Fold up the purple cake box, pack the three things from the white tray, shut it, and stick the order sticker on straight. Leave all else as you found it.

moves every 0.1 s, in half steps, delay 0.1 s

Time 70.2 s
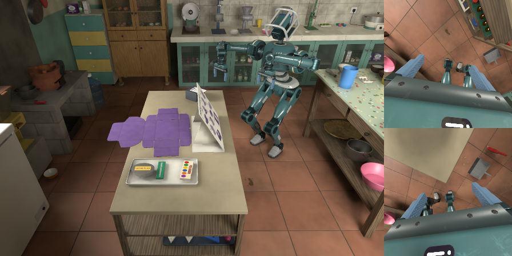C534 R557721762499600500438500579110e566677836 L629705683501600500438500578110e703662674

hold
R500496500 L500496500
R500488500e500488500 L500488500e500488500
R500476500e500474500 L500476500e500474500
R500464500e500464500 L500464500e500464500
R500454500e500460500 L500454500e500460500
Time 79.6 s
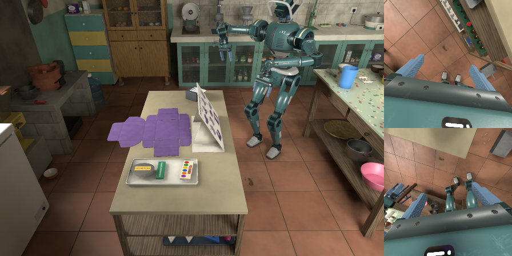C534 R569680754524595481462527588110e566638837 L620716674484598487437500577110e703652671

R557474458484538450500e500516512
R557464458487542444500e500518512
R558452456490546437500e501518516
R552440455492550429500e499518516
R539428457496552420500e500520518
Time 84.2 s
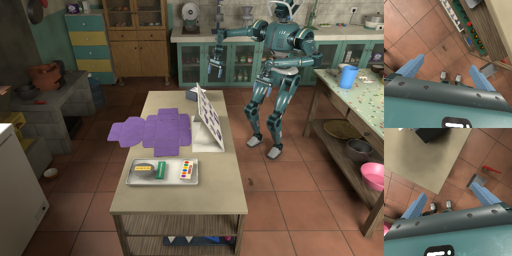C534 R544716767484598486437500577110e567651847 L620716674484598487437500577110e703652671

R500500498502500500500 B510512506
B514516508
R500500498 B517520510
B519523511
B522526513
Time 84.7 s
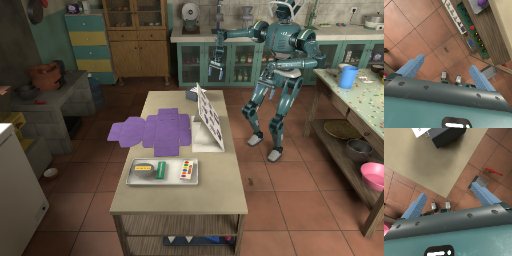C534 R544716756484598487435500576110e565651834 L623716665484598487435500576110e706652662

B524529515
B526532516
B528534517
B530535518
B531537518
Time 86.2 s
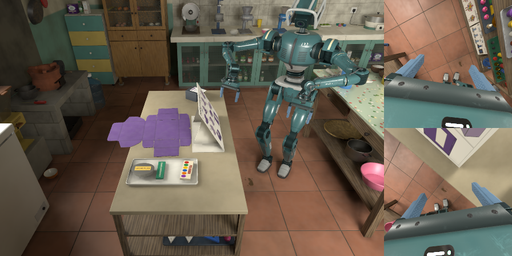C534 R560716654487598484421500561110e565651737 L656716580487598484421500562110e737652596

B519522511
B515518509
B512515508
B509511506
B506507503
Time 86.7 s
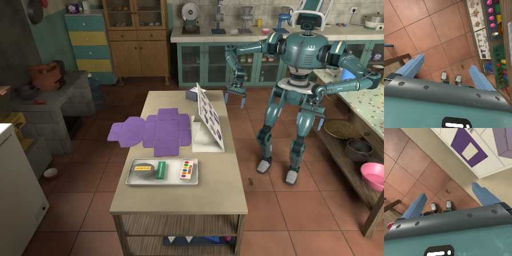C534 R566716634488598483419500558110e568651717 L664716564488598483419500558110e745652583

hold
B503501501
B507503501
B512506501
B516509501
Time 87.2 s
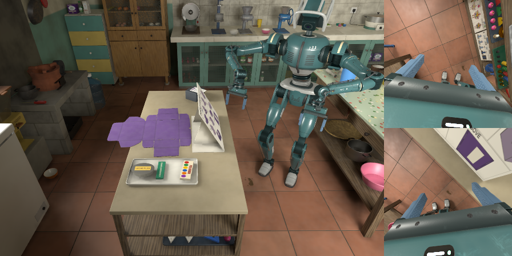C534 R567716630488598483418500558110e568651712 L665716560488598483418500558110e746652579

B521512502
B526514503
B531516503
B534518503
B538520504
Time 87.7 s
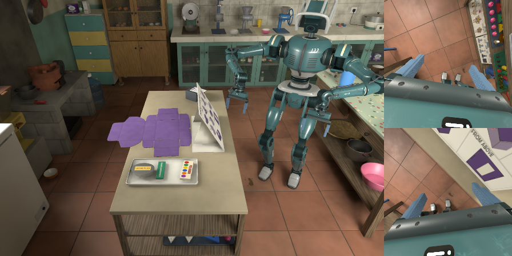C534 R566716614488598483418500557110e566651697 L665716546488598483418500557110e745652566

B542522505
B545524505
B549526504
B552527505
B555529505
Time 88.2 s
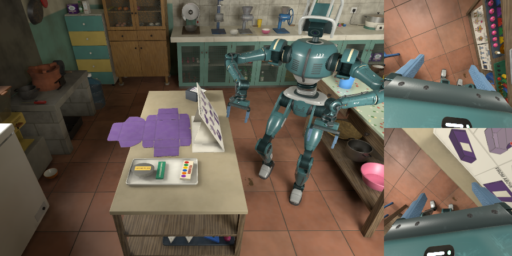C534 R563716586488598483417500556110e562651669 L663716519488598483417500556110e744652540

B557530506
B559531506
B561532506
B563533506
B564534506
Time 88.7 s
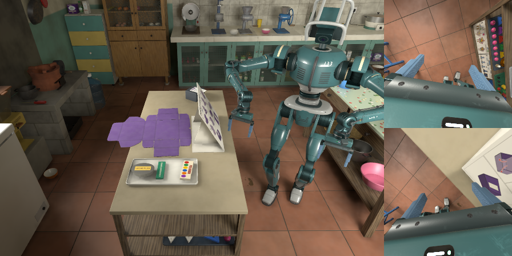C534 R561716548489598483416500554110e557651630 L662716483489598483416500554110e742652506

B565535506
B565535507
B565534507
B565534506
B565534506
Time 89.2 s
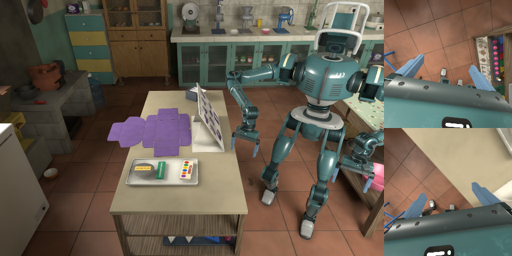C534 R559716509489598482415500552110e554651587 L662716446489598482415500552110e741652467

B564534506
B562533506
B560532506
B557530506
B555529506
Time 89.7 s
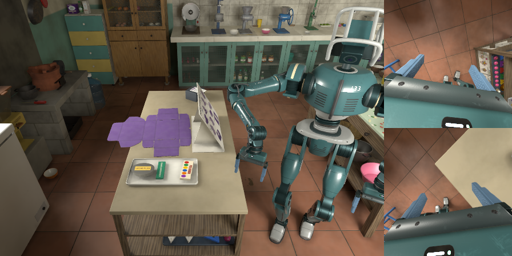C534 R558716462489598482413500550110e551651545 L663716402489598482413500550110e741652429

B553528505
B550527505
B547525505
B544523504
B541521504
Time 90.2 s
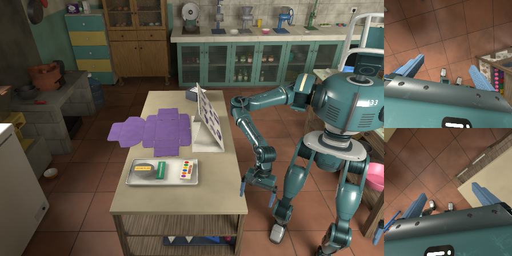C534 R558716430490598482412500548110e550651510 L664716373490598482412500548110e742652398

B536519504
B532517503
B528515502
B524513502
B519510502
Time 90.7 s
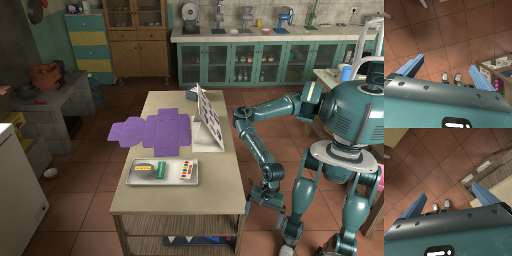C534 R559716404490598482412500547110e549651486 L665716348490598482412500547110e743652377

B514507502
B509505501
B505502500
B503501498
B504503493
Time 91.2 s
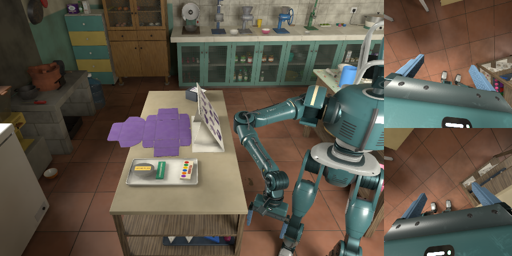C534 R559716396490598482411500546110e549651478 L666716340490598482411500546110e743652370

B508507484
B514510476
B519513468
B523515461
B526518453
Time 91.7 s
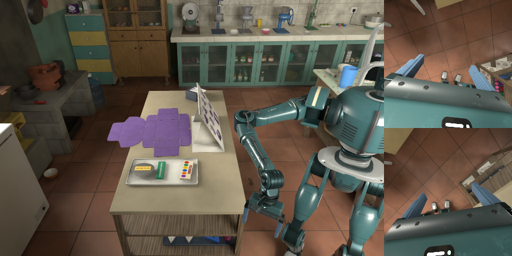C534 R554716397489598482415500552110e549651480 L657716334489598482415500553110e736652359

B530520447
B534523441
B537524436
B540526431
B542527427
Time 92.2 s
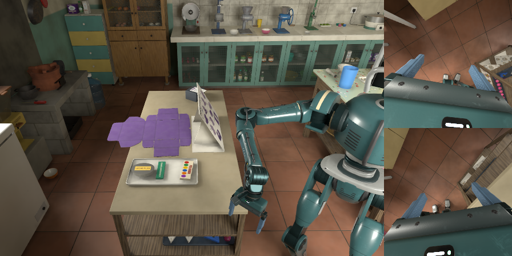C534 R541716404486598485426500567110e552651487 L631716323486598485426500567110e710652329

B544528424
B546529420
B547530419
B548530418
B548530418
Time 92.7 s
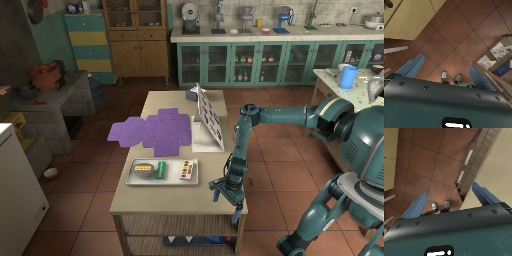C534 R523716420482598490451500587110e559651494 L582716315482598490451500587110e663652298

B547529418
B546529421
B545529422
B544528424
B541526428
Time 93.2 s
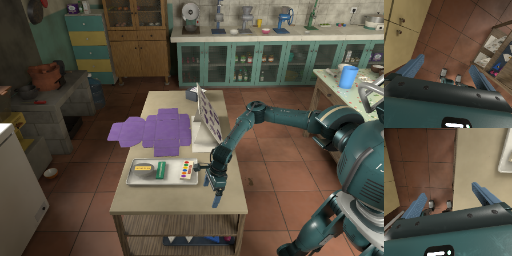C534 R511716440479598496480500598110e568651500 L535716322480598496480500598110e607652281

B538524434
B535523439
B532522443
B528519451
B524516458
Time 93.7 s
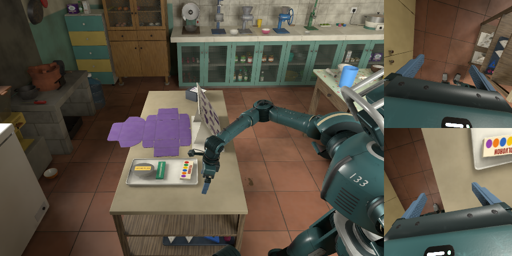C534 R505716459479598501505500600110e576651503 L500716339480598501505500600110e559652281

B521514464
B516512470
B512509479
B507505487
hold
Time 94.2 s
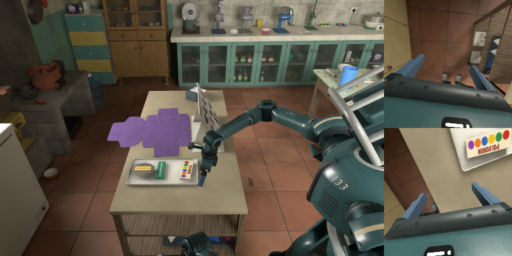C534 R505716469480598504517500598110e580651503 L484716350480598504518500598110e536652285

hold
hold
hold
hold
hold
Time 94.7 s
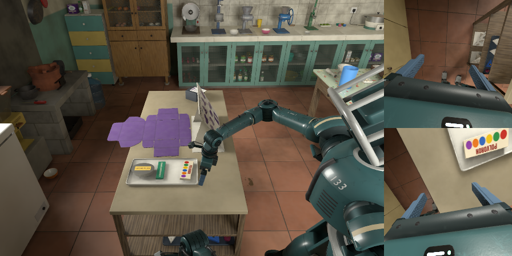C534 R505716469480598504518500598110e580651503 L483716351480598504518500598110e534652286

B502502498
B505505495
B508508491
B512511488
B516515484
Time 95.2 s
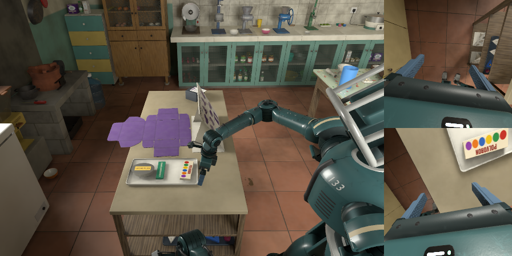C534 R504716470480598504519500598110e580651503 L481716351480598504519500598110e531652286

B520518480
B522520477
B525523474
B528526472
B531528469
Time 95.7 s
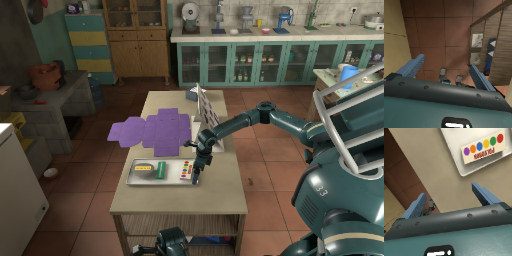C534 R499716471480598506527500596110e577651498 L466716356480598506527500596110e510652286

B533530467
B535531465
B537533463
B539535461
B540536459
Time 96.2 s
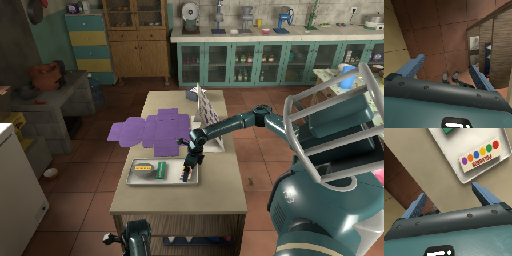C534 R489716475481598508540500592110e571651491 L442716364481598508540500592110e477652289

B541536459
B541537458
B542537458
B542537458
B541536459
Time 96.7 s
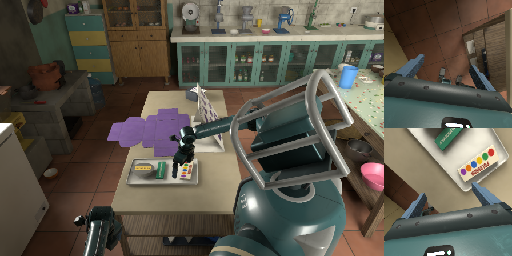C534 R480716480482598511552500585110e562651484 L417716377483598511552500585110e438652299

B540536460
B539535460
B538534462
B536533463
B534531465
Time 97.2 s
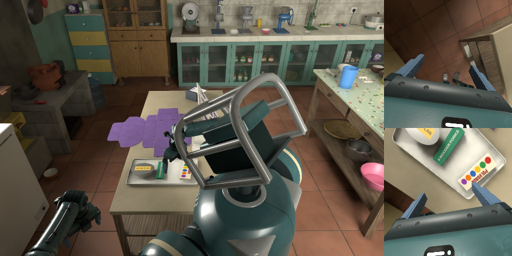C534 R470716488485598514566500575110e553651479 L391716397485598514566500575110e402652315

B532528468
B530527470
B527525472
B524523475
B521519479
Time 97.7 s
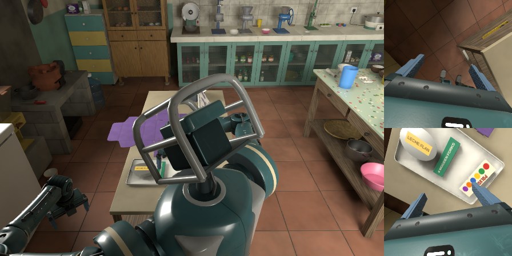C534 R464716495486598516575500567110e545651475 L374716414487598516575500566110e375652331

B518516482
B514513485
B511511488
B508508492
hold
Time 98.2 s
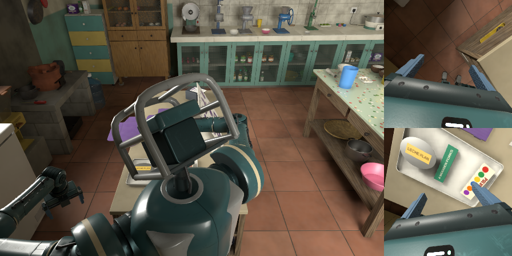C534 R461716498487598517579500561110e541651474 L366716424488598516579500561110e362652342

B501501499
B501502498
B502504496
B502507494
B503510492
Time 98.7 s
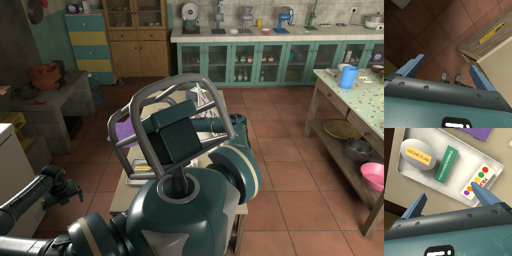C534 R461716499488598517580500561110e540651473 L365716426488598517580500560110e359652343

B504512489
B505513487
B506515486
B507518484
B507520482
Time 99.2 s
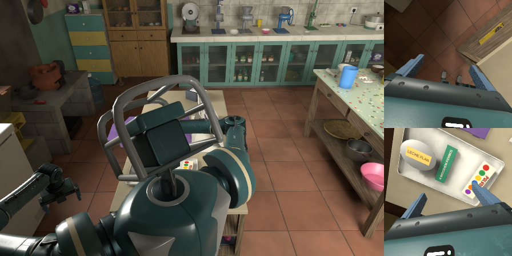C534 R461716498488598517582500557110e538651469 L362716429488598517582500557110e352652347

B508522480
B508523479
B509525477
B510527475
B511529474
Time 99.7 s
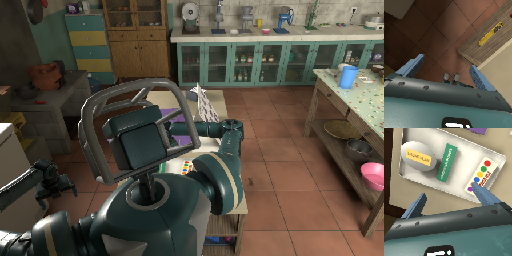C534 R459716496490598518586500551110e534651461 L355716435490598518586500550110e339652354

B511530473
B511531471
B512533470
B513534468
B513535468
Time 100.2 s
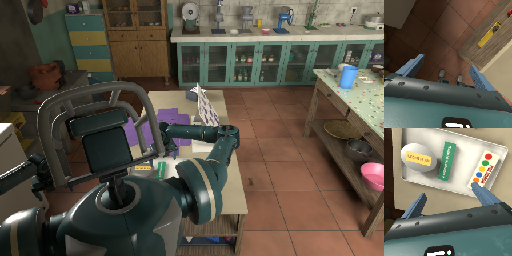C534 R457716494492598519591500541110e528651451 L348716445492598519591500541110e323652366

B514536467
B514537466
B514538465
B514538465
B515539464
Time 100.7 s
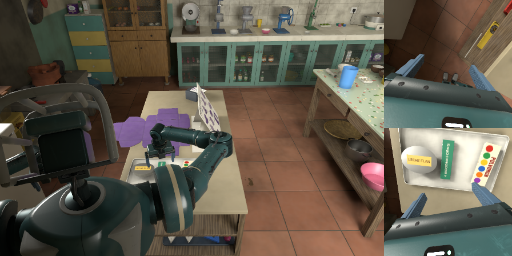C534 R455716492494598520596500529110e520651440 L340716457494598520596500529110e305652382

B515540464
B515539464
B515539464
B515539463
B515540464
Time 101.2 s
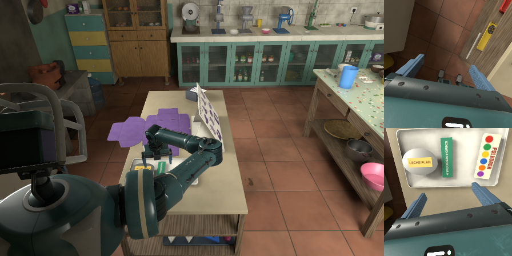C534 R452716490497598521599500515110e509651430 L333716471497598521599500515110e288652401

B515539464
B515538465
B514537466
B514537466
B514537466
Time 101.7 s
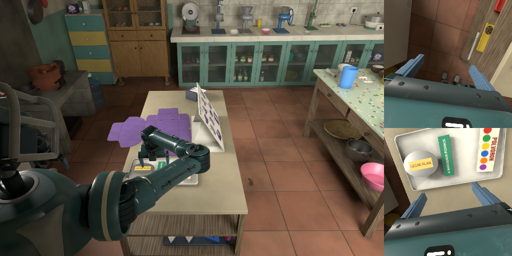C534 R449716488500598521600500502110e497651421 L328716486500598521600500502110e275652423

B513536467
B513535468
B512533470
B512531471
B511530473
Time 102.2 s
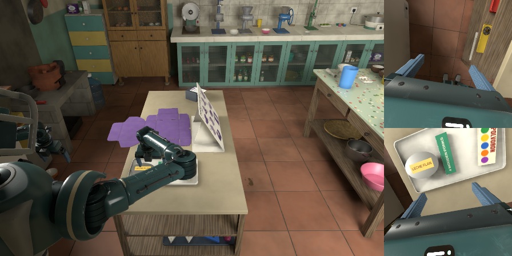C534 R446716487503598521599500489110e485651415 L326716500503598521599500489110e265652444

B511529474
B510528474
B509526476
B508523478
B508522480
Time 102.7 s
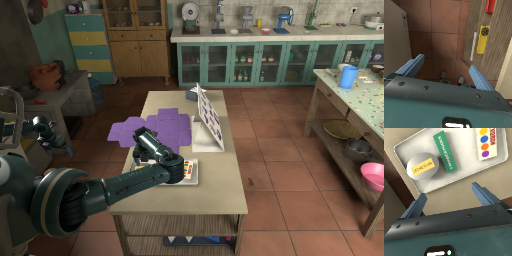C534 R443716487505598520598500479110e475651410 L325716512505598520598500479110e259652462

B508520482
B507518484
B506516485
B504514487
B504512489
